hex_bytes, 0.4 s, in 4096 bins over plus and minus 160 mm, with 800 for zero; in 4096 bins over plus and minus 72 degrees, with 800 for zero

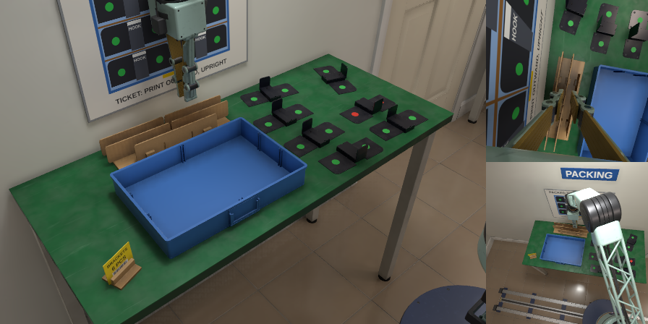R -149 621 1053, 2 100 0, 63 -1 -77, 20. Camera 758, 0 63 77, 100 1 0

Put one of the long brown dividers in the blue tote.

7467F398F8047F684FE37
